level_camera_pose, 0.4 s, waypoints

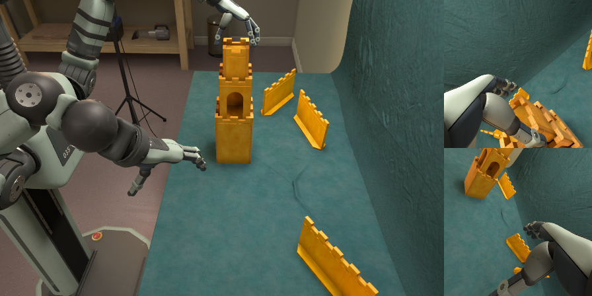R -108 442 413, -1 100 1, 82 0 58, 81, tips 13 -26 94, 18 104 95, 3 105 96, -10 106 92. L 35 383 863, -2 98 -21, -100 -1 3, 81, tips 13 13 102, 17 -89 104, 3 -93 104, -11 -92 101. Camera 822, -1 66 75, 100 1 0
R473611353499600501582500558081t500500500i500500500m500500500r500500500 L509596466498598479400499503081t500500500i500500500m500500500r500500500

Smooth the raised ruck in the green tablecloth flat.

Rm500501499r500501500 L515619434504599486400503496080i500496498
